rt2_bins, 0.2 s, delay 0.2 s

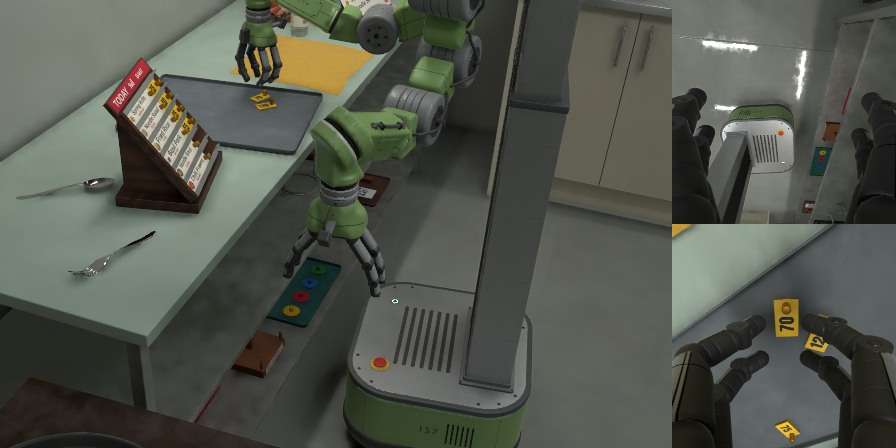R 544 -194 63, 0 0 -100, -86 50 0, 29, tips 18 -23 147, 18 23 146, -18 22 147, -18 -23 147. L 186 583 90, 0 0 -100, 100 -8 0, 126, tips 18 74 147, 18 -74 147, -18 -74 147, -18 74 147. Base. Camera -12 1671 927, 15 -82 -56, -98 -21 4

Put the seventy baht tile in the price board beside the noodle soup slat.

0 128 129 123 128 128 128 211 128 132 128 128 124 128 128 124 128 128 133 128 128 128 128 128 128 128 0 128 128 128 128 128 128 128 128 128 128 128 128 128 128 128
